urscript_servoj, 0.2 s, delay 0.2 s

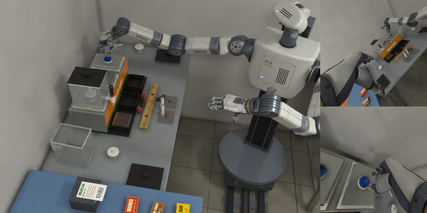R joints 24 70 36 48 14 -78 24, 303 -918 255, 1 -4 -100, 10 -99 4, 14, tips 15 26 125, 15 67 125, 6 43 74, -10 41 64, -22 39 57. L joints 85 7 -42 69 97 -82 -30, 573 -88 458, 0 -36 -93, 0 93 -36, 96, tips 15 12 123, 21 -106 124, 4 -106 125, -13 -107 122, -28 -104 102. Torso joints 620. Base. Camera 1542 194 1527, -59 -35 -73, -52 85 1
servoj([0.4237, 1.2194, 0.6277, 0.8372, 0.2401, -1.3669, 0.4169]) # right
rq_move(217) # right
set_thumb([0.015, 0.026, 0.125]) # right
set_index([0.015, 0.067, 0.125]) # right
set_middle([0.006, 0.043, 0.074]) # right
set_ring([-0.010, 0.041, 0.064]) # right
set_little([-0.022, 0.039, 0.057]) # right
servoj([1.4756, 0.1280, -0.7322, 1.1983, 1.6884, -1.4267, -0.5318]) # left
rq_move(0) # left
set_thumb([0.015, 0.012, 0.123]) # left
set_index([0.021, -0.106, 0.124]) # left
set_middle([0.004, -0.106, 0.125]) # left
set_ring([-0.013, -0.107, 0.122]) # left
set_little([-0.028, -0.104, 0.102]) # left
set_torso([0.620])
set_base([0.000, 0.000, 0.0000])

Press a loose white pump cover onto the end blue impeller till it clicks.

servoj([0.4234, 1.2189, 0.6278, 0.8368, 0.2400, -1.3661, 0.4169]) # right
rq_move(193) # right
set_thumb([0.015, 0.017, 0.127]) # right
set_index([0.015, 0.079, 0.128]) # right
set_middle([0.005, 0.045, 0.086]) # right
set_ring([-0.010, 0.041, 0.066]) # right
set_little([-0.022, 0.039, 0.059]) # right
set_base([0.000, 0.000, -0.0001])
